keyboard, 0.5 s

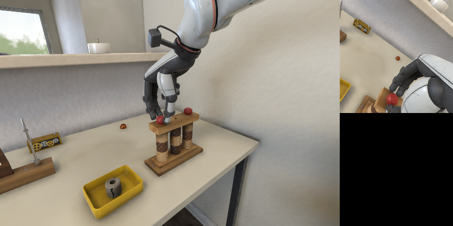R -28 180 452, 0 100 0, -61 0 79, 30, tips 21 41 176, 34 93 178, 9 92 178, -14 57 93, -31 56 84. Base. Camera 360, 0 36 93, 100 1 0

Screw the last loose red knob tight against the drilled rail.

> f1 e2 x7 thumb 0 -2 0 index 0 -6 0 middle 0 -3 0
